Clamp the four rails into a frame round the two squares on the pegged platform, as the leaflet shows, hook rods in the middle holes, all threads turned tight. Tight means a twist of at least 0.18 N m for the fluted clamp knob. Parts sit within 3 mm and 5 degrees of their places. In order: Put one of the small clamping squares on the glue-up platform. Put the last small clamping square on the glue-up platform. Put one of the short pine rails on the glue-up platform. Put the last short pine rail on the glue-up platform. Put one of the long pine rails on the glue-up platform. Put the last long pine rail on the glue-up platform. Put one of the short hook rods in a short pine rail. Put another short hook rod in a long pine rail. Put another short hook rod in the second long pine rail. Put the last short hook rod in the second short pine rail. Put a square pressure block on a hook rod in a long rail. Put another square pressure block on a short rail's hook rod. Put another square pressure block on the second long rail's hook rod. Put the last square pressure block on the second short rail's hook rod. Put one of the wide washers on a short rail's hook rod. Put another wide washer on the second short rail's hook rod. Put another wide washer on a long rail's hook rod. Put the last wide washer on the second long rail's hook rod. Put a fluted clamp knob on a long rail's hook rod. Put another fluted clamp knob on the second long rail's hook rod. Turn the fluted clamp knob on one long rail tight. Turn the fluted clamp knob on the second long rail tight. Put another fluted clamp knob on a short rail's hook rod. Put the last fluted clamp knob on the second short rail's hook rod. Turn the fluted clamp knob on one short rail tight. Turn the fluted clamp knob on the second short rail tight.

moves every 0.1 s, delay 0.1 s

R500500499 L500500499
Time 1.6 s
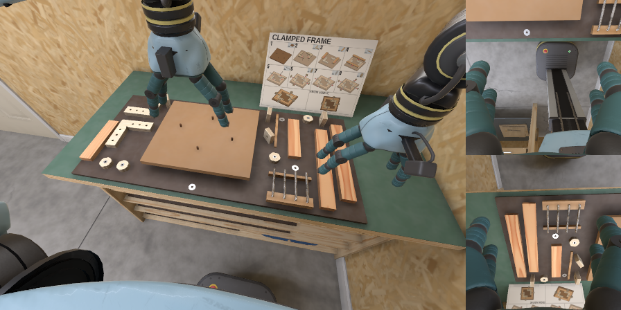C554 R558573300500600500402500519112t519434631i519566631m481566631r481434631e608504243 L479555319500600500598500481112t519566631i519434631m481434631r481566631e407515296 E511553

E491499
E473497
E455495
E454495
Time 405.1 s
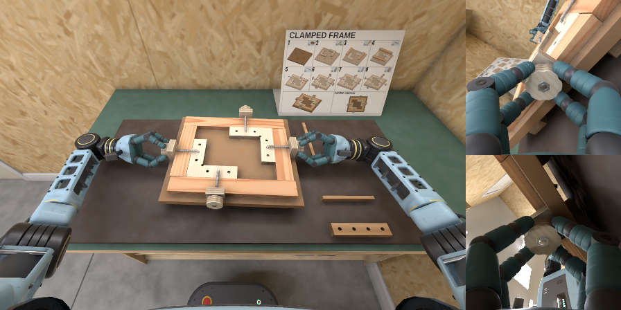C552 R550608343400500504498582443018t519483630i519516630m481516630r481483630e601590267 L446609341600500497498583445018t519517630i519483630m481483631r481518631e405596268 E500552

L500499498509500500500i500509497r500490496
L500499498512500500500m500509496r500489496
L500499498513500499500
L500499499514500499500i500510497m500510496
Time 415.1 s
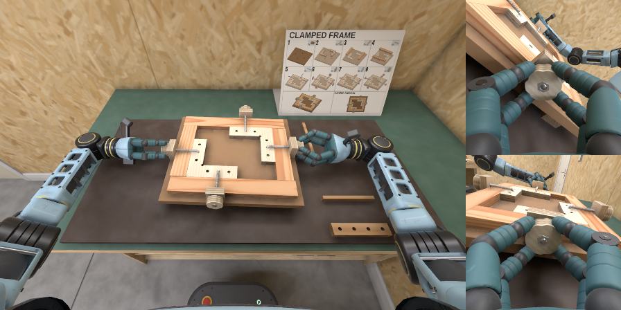C552 R550608344400500503503481598017t519484631i519517631m481517631r481484631e592598267 L447608341600500496498427432016t519516631i519483631m481483631r481517631e401592268 E500552

R500500497491500500500i501492498m501491497r501509497
R500500498490500500500t499504499i501490497m501489496r501510496
R500500498489500500500t500505498i501489496m501487495r501511495
R500500498489500500500t500506498i501488495m501485494r501512495
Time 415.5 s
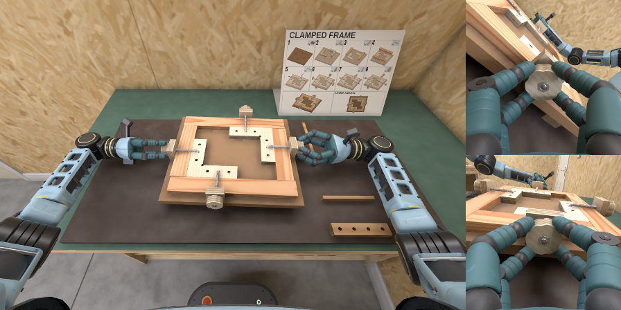C552 R550608344400500503503489599018t518483631i519517631m481518631r481485631e592598266 L447608341600500496498427432016t519516631i519483631m481483631r481517631e401592268 E500552

R500500498492500500500i501488495m501485494r501512495
Ri501488495m501485494r501512495
Ri501488496m501486495r501512495
R500500498498500500500i501488496m501486495r501512495
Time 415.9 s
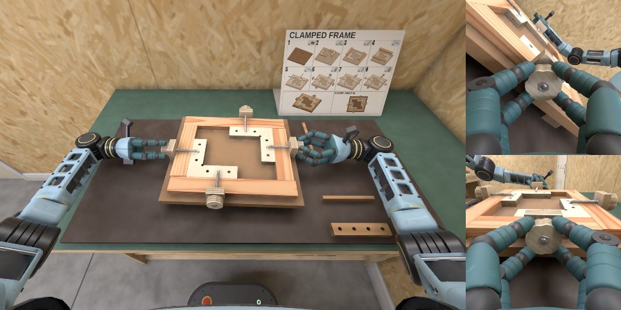C552 R550608344400500503503498600017t519483630i519516631m481518631r481485630e593598266 L447608341600500496498427432016t519516631i519483631m481483631r481517631e401592268 E500552

Ri501488496m501486495r501512495
Ri501488495m501486494r501512495
Ri501488495m501486494r501512495 L500499498502500500500
Ri501488495m501486494r501512495 L500499498519500499500
Ri501488496m501485495r501512495 L500499498542500498500
Ri501488496m501485495r501512495 L500499499560500497500
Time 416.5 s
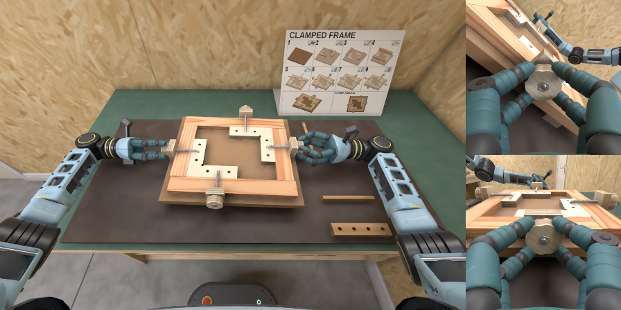C552 R550608344400500504504499600017t519483630i519516631m481518631r481485630e593598266 L447608341600500496498431428016t519516631i519483631m481483631r481517631e401592268 E500552

Ri501488496m501486495r501512495 L500499499568500497500
Ri501488495m501485494r501512495 L500499499570500497500e506503502
Ri501488495m501485494r501512495 L500499499570500497500
Ri501488495m501485494r501512495 L500500499570500497500
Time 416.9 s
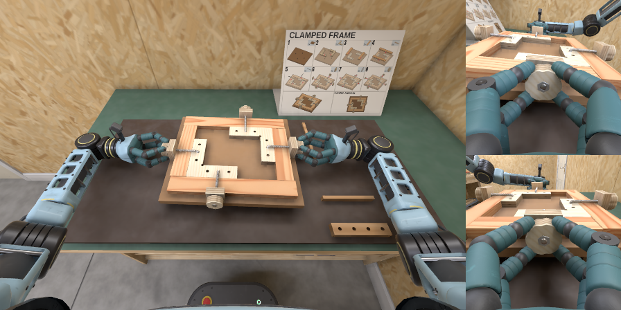C552 R550608344400500504504499600017t519483630i519516631m481518631r481485630e593598266 L447608341600500497497501400016t519516631i519483631m481483631r481517631e403595268 E500552

Ri501488496m501486495r501512496 L500500499570500497500
Ri501488496m501486495r501512495 L500500498570500497500
Ri501488496m501486495r501512496 L500499499570500497500
Ri501488495m501485494r501512495 L500499499570500497500
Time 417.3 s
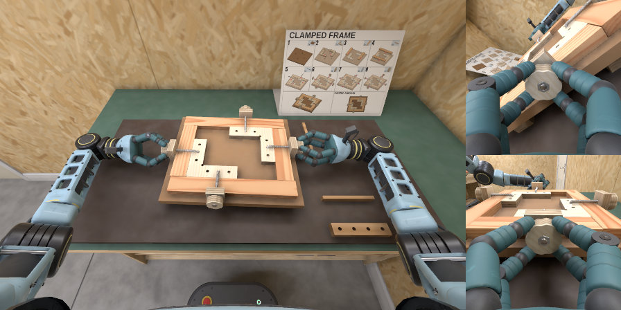C552 R550608344400500504504499600017t519483630i519516631m481518631r481485631e593598267 L447609341600500497498576436016t519516631i519484631m481483631r481517631e406596268 E500552

Ri501488495m501486494r501512495 L500499499570500497500e505501503
Ri501488495m501485494r501512495 L500499499570500497500
Ri501488496m501486495r501512495 L500499499568500498500
Ri501488496m501486495r501512495 L500499499551499498500
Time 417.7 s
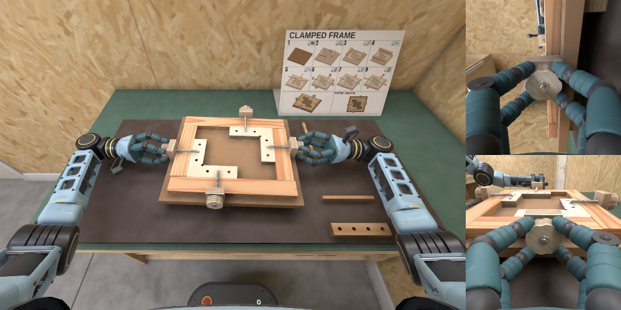C552 R550608344400500504504499600017t519483630i519516630m481518631r481485631e593598267 L447609341600500496501599516016t519516631i519484631m481483631r481517631e408598269 E500552

Ri501488496m501486495r501512495 L500499499528499499500
Ri501488495m501485494r501512495
Ri501488495m501485494r501512495
Ri501488495m501485494r501512495
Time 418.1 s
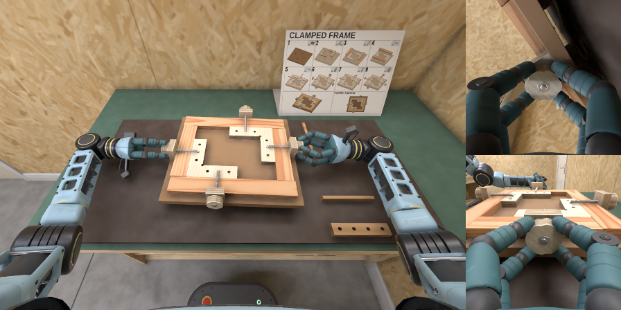C552 R550608344400500504504499600017t519483630i519516631m481518631r481485631e593598267 L447608341600500496502582557016t519516631i519484631m481483630r481517631e409598269 E500552

Ri501488496m501485495r501512495 Lt499493498i501510497m501511496r501490497
Ri501488496m501486495r501512495 L499499499499500500500t500497499i500504499m500505499r500496499
Ri501488496m501486495r501512495 L499499499497500500500t500501500i500499500m500499500r500501500
Ri501488495m501485494r501512495 L499500499480500501500t500503500i500497500m500497500r500503500
Ri501488495m501485494r501512495 L499500499458500502500t500504500i500495500m500495500r500504500
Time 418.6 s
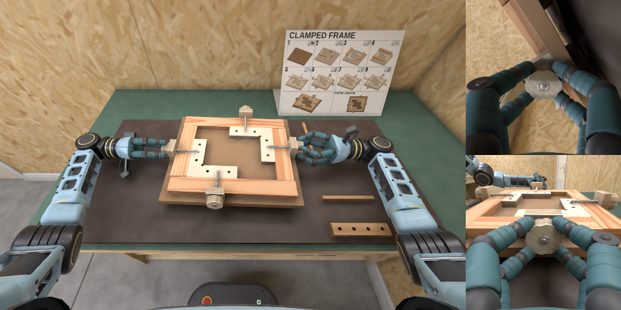C552 R550608344400500504504499600017t519483630i519516631m481518631r481485631e593598267 L447608341600500496502584555019t519518631i519482631m481482631r481519631e409598269 E500552

Ri501488495m501485494r501512495 L499499499440500503500t500507500i500493500m500493500r500506500
Ri501488496m501485495r501512496 L500499498432500503500r500506500e492495500
Ri501488496m501485495r501512496 L500499498430500503500m500497500r500503500
Ri501488496m501485495r501512495 L500499498429500503500i500499500
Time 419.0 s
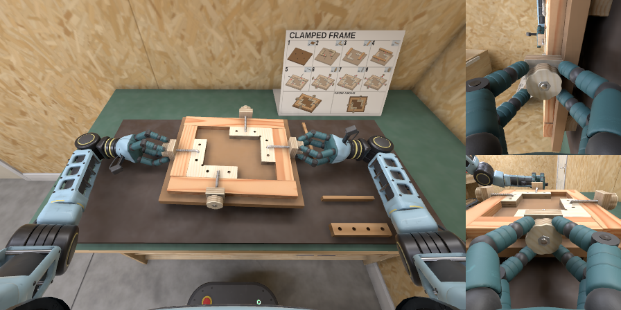C552 R550608344400500503503499600017t519483630i519516631m481518631r481485631e593598266 L446609341600500496499599487032t519524631i519476631m481476631r481525631e408597269 E500552

Ri501488496m501485494r501512495 L500499499429500503500
Ri501488496m501485494r501512495 L500499499429500503500
Ri501488495m501485494r501512495 L500499499429500503500
Ri501488495m501485494r501512495 L500499499429500503500e492494501
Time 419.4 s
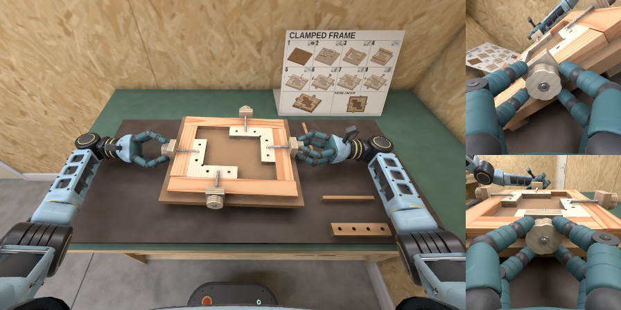C552 R550608344400500504504499600017t519483630i519516631m481518631r481485631e593598266 L446608341600500496497554416033t519525631i519475631m481476631r481525631e405596269 E500552

Ri501488495m501486494r501512495 L500500499429500503500
Ri501488496m501486495r501512495 L500500498430500503500
Ri501488496m501486495r501512495 L500499498430500503500
Ri501488496m501485495r501512495 L501499499429500503500
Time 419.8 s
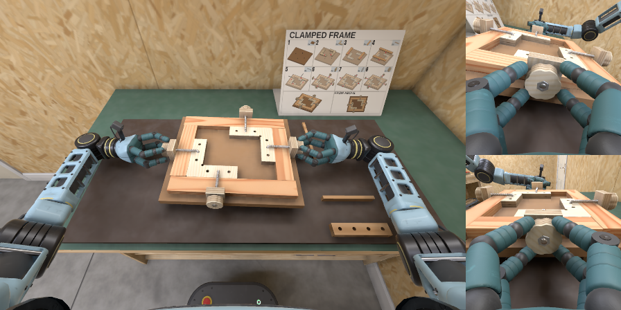C552 R550608344400500503503499600017t519483630i519516631m481518631r481485631e593598266 L446608341600500496496480402033t519525631i519475631m481476631r481525631e403594268 E500552

Ri501488495m501485494r501511495 L501499499429500504500e492491502
Ri501488496m501485494r501511495 L500499499429500504500
Ri501488496m501485494r501511495 L500499498429500503500
Ri501488496m501485495r501512496 L500499498429500503500
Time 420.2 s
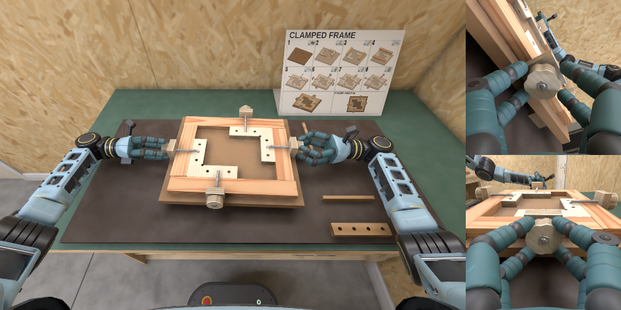C552 R550608344400500504504499600017t519483630i519516631m481518631r481485630e593598266 L446608341600500496499408462033t519525631i519475631m481476631r481525631e400591269 E500552

Ri501488496m501485495r501512496 L500499499430500503500
Ri501488496m501485495r501512496 L500499499431500504500t499497500i500503500m500503500r500496500
Ri501488496m501485494r501512495 L500500499449500503500t499493500i500506500m500505500r500494500
L500499499472500502500t500496500i500506499m500506499r500494499
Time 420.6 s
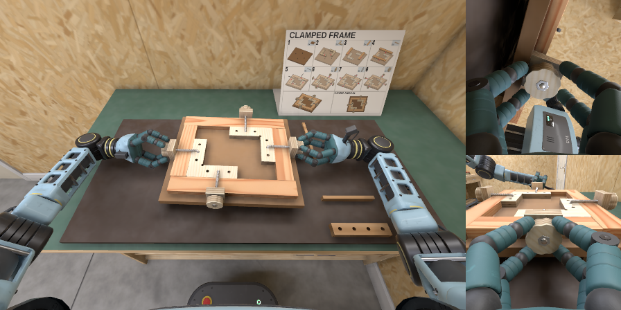C552 R550608344400500504504499600017t519483630i519516631m481518631r481485631e593598266 L446608341600500496502410545031t519524631i519477631m481477631r481523631e398589269 E500552

Lt500495500i500505500m500505500r500495500
Ri501488495m501486494r501512495 Lt500495500i500504500m500504500r500495500
Ri501488495m501486494r501512495 Li500499500m500504500
Ri501488495m501486494r501512495 Lt500499500i500502500m500501500r500498500
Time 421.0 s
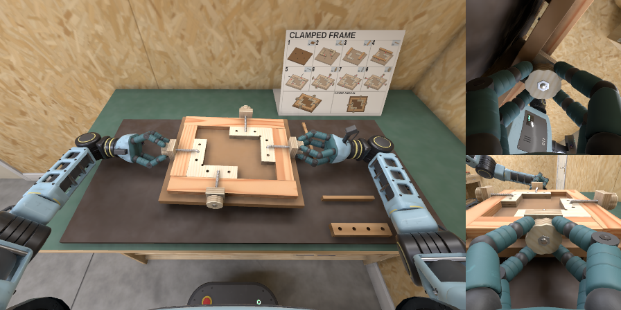C552 R550608344400500504504499600017t519483630i519516631m481518631r481485631e593598266 L446608341600500496502418558021t519518631i519481631m481481631r481518631e397589269 E500552

Ri501488496m501485494r501512495 Lt500497499i500508498m500507498r500494498
Lt500494497i500514495m500512495r500490496
Lt500495498i500510497m500510497r500492497
Ri501488496m501485495r501511495 L500500498502500500500m500508497
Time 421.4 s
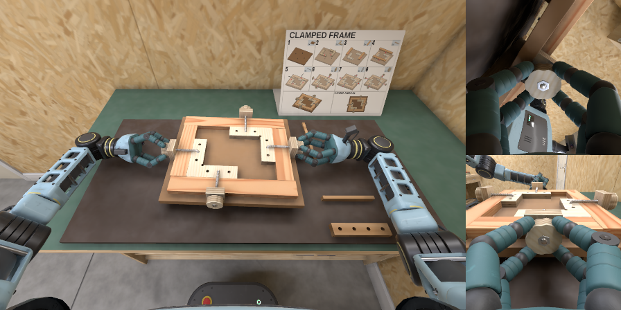C552 R550608344400500503503499600017t519483630i519517631m481518631r481485631e593598266 L446608341600500496503418558018t519517631i519483631m481483631r481517631e397589269 E500552

L500500498520500499500e501500501
L500499498543500498500
L500499499561500497500m500508497r500492497
L501499499569500497500t500494498i500510496m500509497r500490496
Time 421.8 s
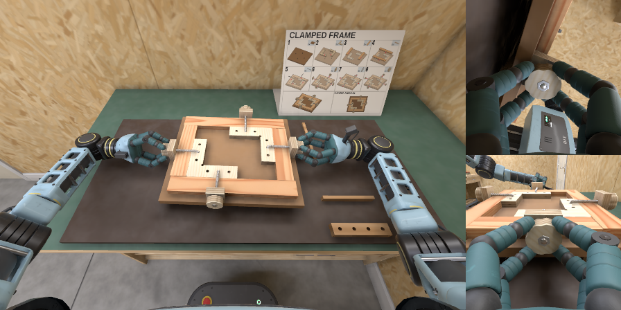C552 R550608344400500504504499600017t519483630i519516631m481518631r481485630e593598266 L446608341600500496501404529019t519517631i519482631m481483630r481517631e398589269 E500552

L500499499571500497500i500511496m500511497r500489496
L500499499571500496500t500493498i500512496m500511496e507505501
L500499499571500496500r500489496
L500499499571500496500
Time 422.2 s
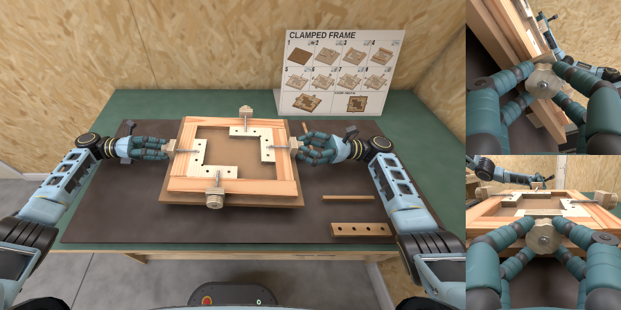C552 R550608344400500504504499600017t519483630i519516631m481518631r481485630e593598266 L446608341600500496498416447018t519517631i519483631m481483630r481516631e400592268 E500552

L500499499571500497500
L500499499571500497500
L500499499571500497500
L500499499571500497500e507504501
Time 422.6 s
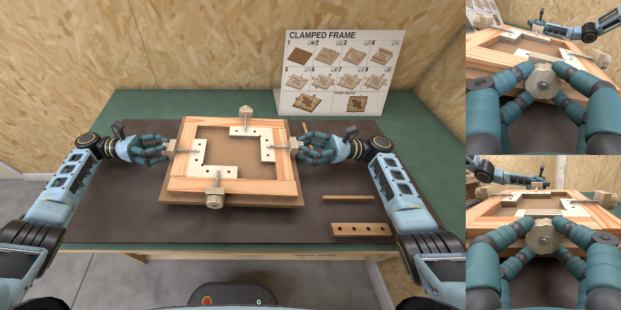C552 R550608344400500504504499600017t519483630i519516631m481518631r481485630e593598266 L446608341600500496496476403018t519516631i519483631m481483630r481516631e403594268 E500552

L500500498571500497500
L500500499571500497500
L500499499571500497500
L500499499571500497500
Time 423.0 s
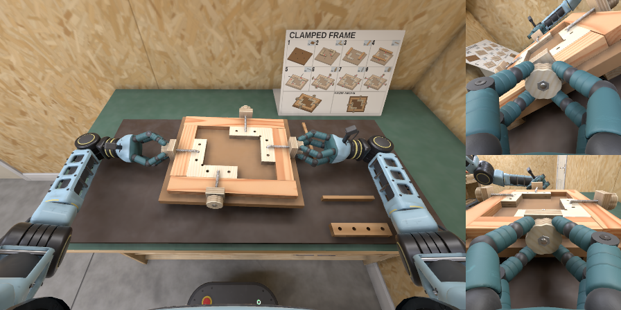C552 R550608344400500504504499600017t519483630i519516631m481518631r481485630e593598266 L446608341600500496497567426018t519516631i519483631m481484630r481516631e405596268 E500552

L501499499571500497500e506502502
L500499499571500497500
L500499499572500497500
L500499499570500497500
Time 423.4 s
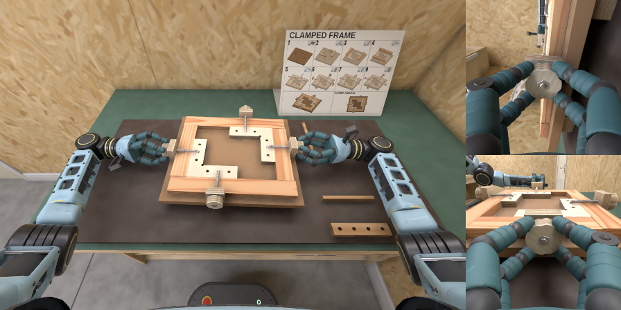C552 R550608344400500504504499600017t519483630i519516631m481518631r481485630e593598266 L447608341600500496500600493018t519516631i519483631m481484630r481516631e408597269 E500552

L500499499552500498500
L500499499528500499500
hold
hold
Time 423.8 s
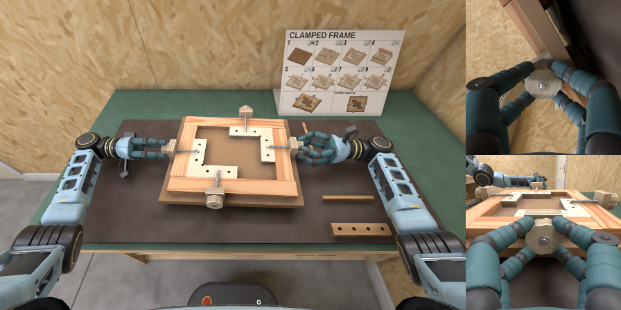C552 R550608344400500504504499600017t519483630i519516631m481518631r481485630e593598266 L447608341600500496502583556017t520516631i519483631m481484630r481516631e410598269 E500552

hold
Lt499495498i501511496m501508497r501490496
L499499499495499500500t500498499i500504499m500504499r500496499
L499499499478499501500t500501500i500499500m500499500r500501500
L500499499459500502500t500503500i500497500m500497500r500503500
L500500499445500502500t500504500i500495500m500496500r500505500e493495501
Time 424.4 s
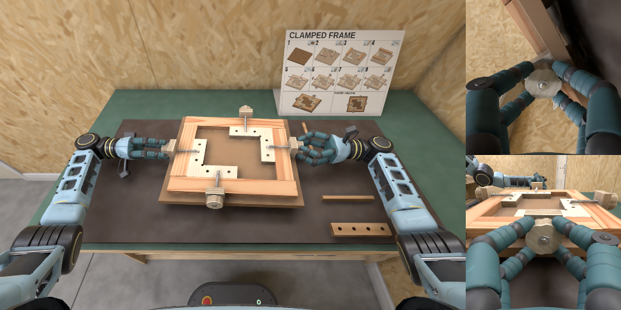C552 R550608344400500504504499600017t519483630i519516631m481518631r481485630e593598267 L446608341600500497502587550019t520517631i519482631m481483631r481517631e409598269 E500552

L500500499438500503500t499506500i500493500m500494500r500507500
Ri501488496m501485494r501511496 L500499499437500503500t499506500i500494500m500494500r500507500
L500499498436500503500t499504500i500497500m500496500r500504500
L500499498436500502500t500501500r500501500
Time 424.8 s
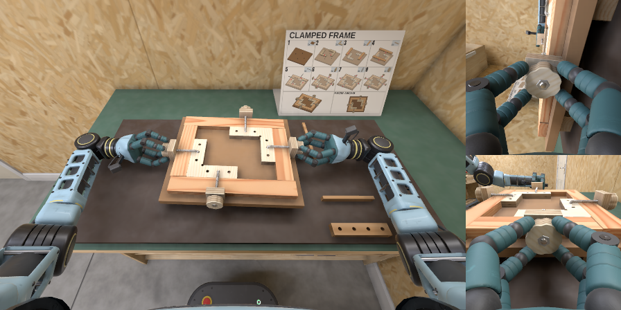C552 R550608344400500504504499600017t519483630i519516631m481517631r481485630e593598266 L446609341600500496499598481032t519523631i519476631m481477631r481523631e407597269 E500552

L500500498436500503500i500501500
L500499499437500503500
L501499499437500503500e493494501
L500499499436500502500
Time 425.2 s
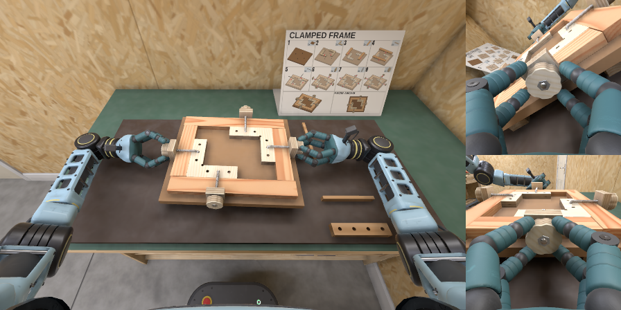C552 R550608344400500504504499600017t519483630i519516631m481517631r481485630e593598266 L446609341600500496497556417033t519525631i519475631m481475631r481525631e405596268 E500552

L500500499436500503500
L500500499436500503500
L500499498437500503500
L500499498437499503500
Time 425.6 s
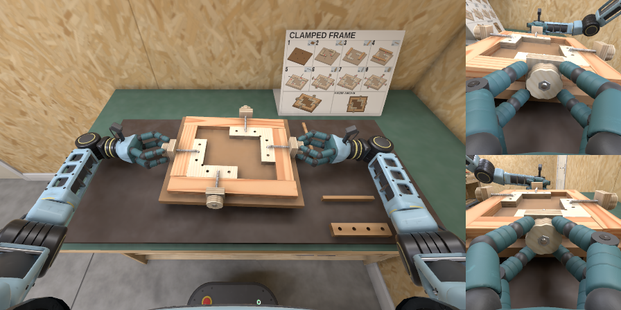C552 R550608344400500504504499600017t519483631i519516631m481517631r481485630e593598266 L446609341600500496496480402033t519525631i519475631m481475631r481525631e403594269 E500552

L500499499440499503500t500495500i500506500m500505500r500495500e492493501
L500499499458500502500t500498500i500502500m500501500r500498500
L500499499479500501500t500496499i500507498m500507498r500493498
Lt500496500i500505500m500504500r500496500
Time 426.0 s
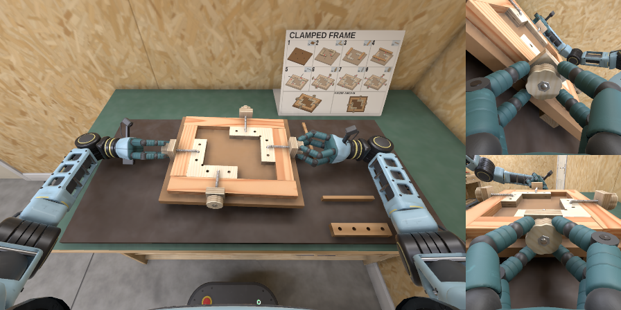C552 R550608344400500504504499600017t519483630i519516631m481517631r481485630e593598266 L446608341600500496498421438027t519522631i519478631m481478631r481522631e400592268 E500552

L501499498499500500500
Lt500497501m500497501r500502501
Lt500496500i500499500
Lt500499499i500503499m500503499r500496499
Lt500496498i500509497m500510498r500490497
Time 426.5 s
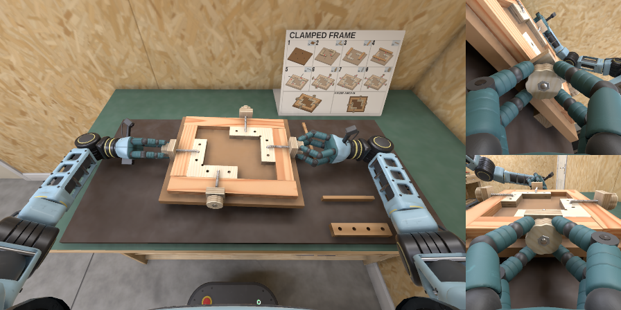C552 R550608344400500504504499600017t519483631i519516631m481517631r481485630e593598266 L446608341600500496498418443020t519517631i519482631m481478631r481521631e400592268 E500552

Lt500499499i500507498m500507498r500493498
L500500499502500500500t500498499m500505499
L500499499513500499500t499497499i500507498m500505499r500493498
L500499499525500499500t499496499i500508498m500506499r500492498
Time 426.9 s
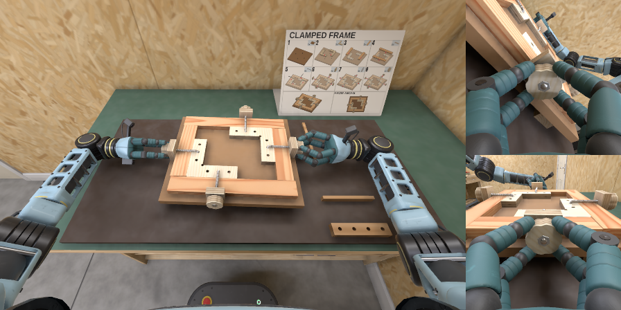C552 R550608344400500504504499600017t519483631i519516631m481517631r481485630e593598266 L446608341600500496498418442018t519517630i519483630m481482630r481519631e400592268 E500552

L500499499533500499500t499495499i500510497m500507498r500490497
L500499499536500499500t500494498i500511496m500508497r500489496
L500499499537500498500i500512496m500509497r500487496
L500499498537500498500t500494498
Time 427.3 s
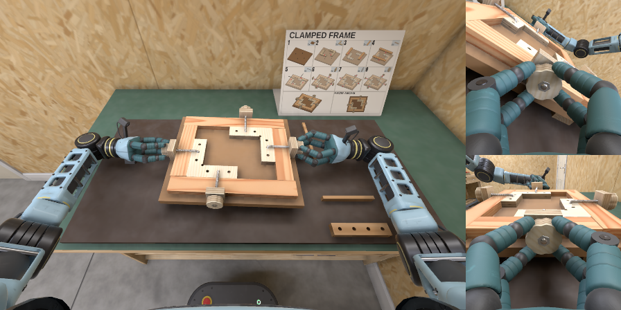C552 R550608344400500504504499600017t519483630i519516631m481517631r481485630e593598266 L446608341600500496497447415016t519516630i519484631m481483630r481519631e401593268 E500552

L500499499537500498500
L500499499537500498500i500512495
L500500499538500498500
L500500499538500498500
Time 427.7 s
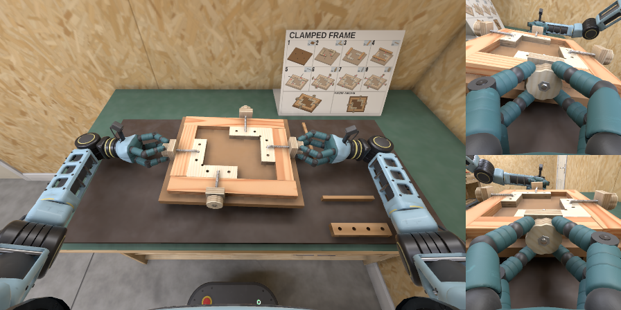C552 R550608344400500504504499600017t519483630i519516631m481517631r481485630e593598266 L446608341600500496496489401016t519516630i519484630m481483630r481519631e403594268 E500552

L500500499537500499500e502500502
L500500499537500499500i500511496m500509496
L500500498537500499500
L500501499536500498500
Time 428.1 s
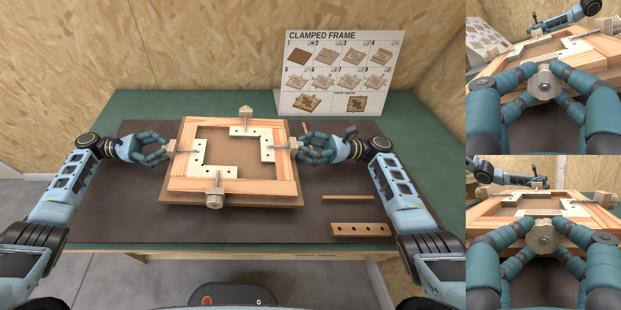C552 R550608344400500504504499600017t519483630i519516631m481517631r481485630e593598267 L446608341600500496497529404011t520513629i519486630m481484630r481519631e404595269 E500552

L500501499529500498500
L499501499521500499500
R500499499500500500500 L500500499495500500500
hold
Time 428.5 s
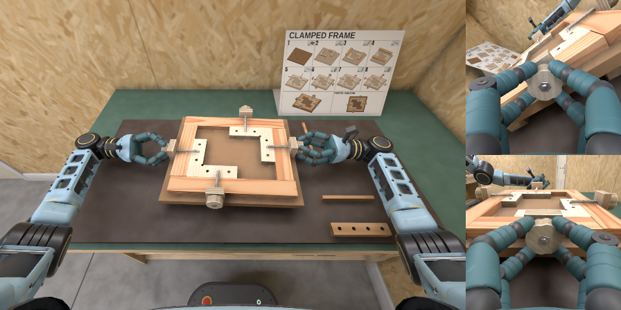C552 R550608344400500504504499600017t519483630i519516631m481517631r481485630e592598267 L446608341600500496497562421010t521512629i519486630m481484629r481520631e405596269 E500552

hold
hold
hold
L500500499503500501500
L499501499507500501500
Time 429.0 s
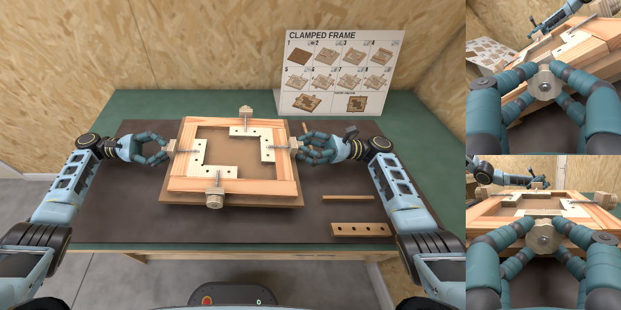C552 R550608344400500504504498600017t519483631i519516631m481517631r481484631e593598267 L447608341600500496497553415010t520513629i519487630m481484630r481519631e405596268 E500552

L499501500509500500500
L499501500510500500500
L499501500511500500500
L499501500511500500500
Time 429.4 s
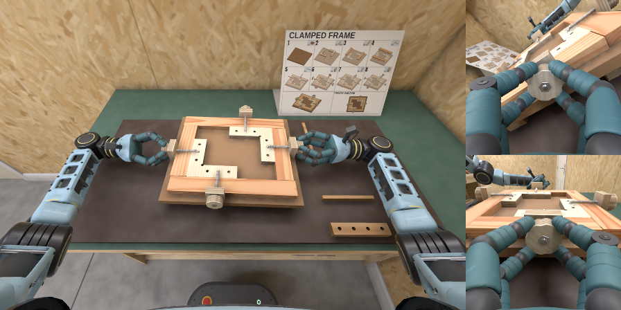C552 R550608344400500504504498600017t519483630i519516631m481517631r481484631e592598267 L446608341600500496497561421010t521513629i519486630m481484629r481520631e405596269 E500552

hold
hold
hold
hold
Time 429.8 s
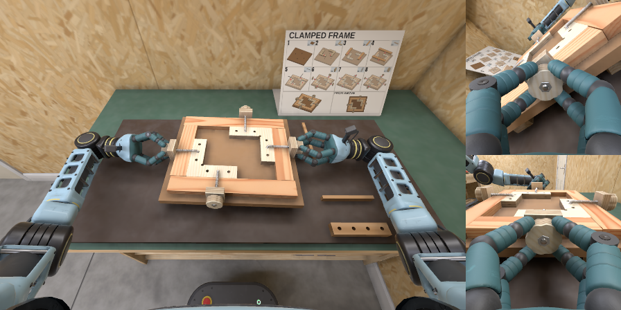C552 R550608344400500504504498600017t519483630i519516631m481517631r481484631e592598267 L446608341600501496497568426009t521512629i519486630m481485629r481520631e405596269 E500552

L500500499500500500500
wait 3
L500499499500500500500
hold
hold
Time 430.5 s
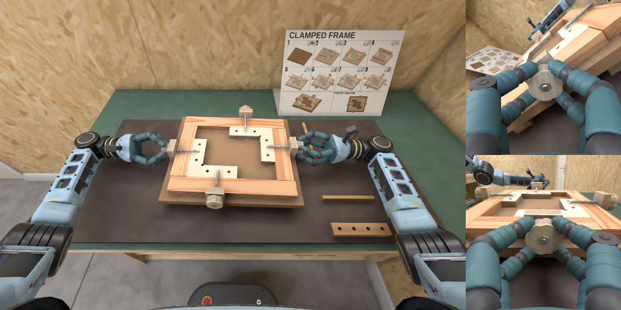C552 R550608344400500504504498600017t519483631i519516631m481517631r481484631e593598267 L447608341600501496497567426010t521512629i519487630m481485629r481520631e405596269 E500552

hold
L500499499500500500500
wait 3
Rt500504499i501490497m501488496r501509497 Lt499498499i500508497m500508498
Rt500502500i500496499m500495499r500503499 Lt499501500i500504499m500504499r500490497
Rt500499500i500501500m500501500r500499500 Lt499508502i500494501m500496501r500499499
Rt500497500i500503500m500503500r500497500 Lt499513502i500487502m500489502r500506500
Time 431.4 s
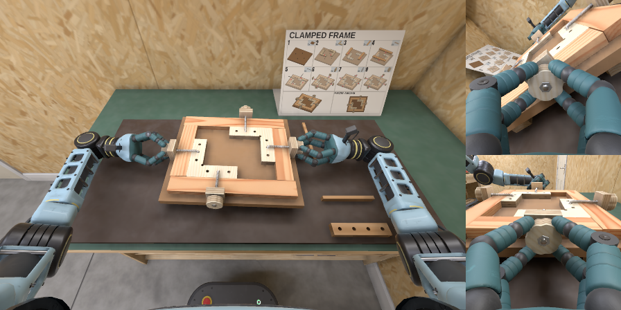C552 R550608344400500504504498600018t519483631i519516631m481518631r481484631e593598267 L447608341600501496497566425010t521513629i519487630m481485629r481520631e405596268 E500552

Rt500495500i500505500m500505500r500495500 Lt499514502i500486502m500488502r500506500
Rt500490500i500510500m500509500r500490500 Lt498510501i500489501m500490501r500506500
Rt500492500i500511500m500508500r500489500 Lt498504500i500495500m500495500
Rt500495500i500507500m500505500r500493500 Lm500499500r500501500
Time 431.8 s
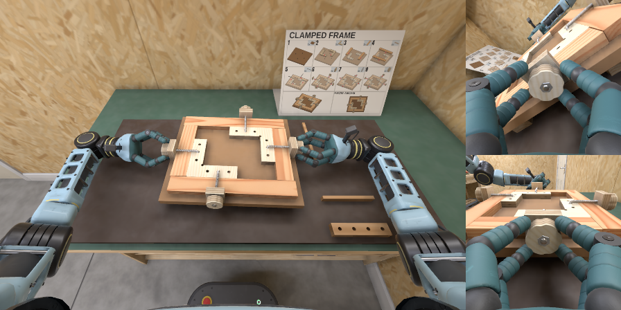C552 R550608344400500504504499600025t519479631i519520631m481521631r481480631e593598266 L447608341600501496497566425033t520525631i519476631m481475631r481525631e405596268 E500552

Rt500499500i500502500r500498500
Lt500499500
hold
R502500499 L497501499502500500500
R505499499 L494502499503500500500
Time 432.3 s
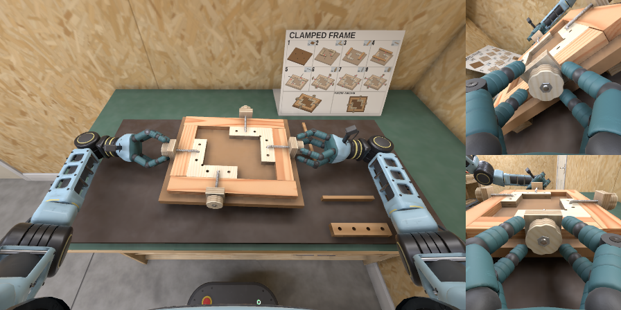C552 R550608344400500504504499600039t519473631i519528631m481527631r481473631e593598267 L447608341600501496497566425038t519527631i519473631m481473631r481527631e405596268 E500552

R511497498 L488500499
R517494496 L483495498
R523484492 L477484495
R527473489 L473473491
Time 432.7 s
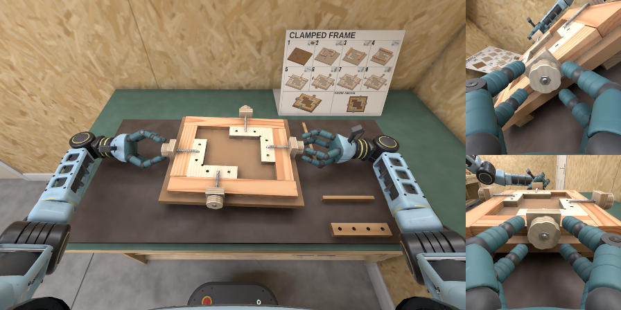C552 R554607343400500504504499600039t519473631i519528631m481527631r481473631e594597267 L442607341600501496497568427038t519527631i519473631m481473631r481527631e405595269 E500552

R527463485 L473463487
R524458484 L475458485
R518464486 L481463487
R512474490 L487473490
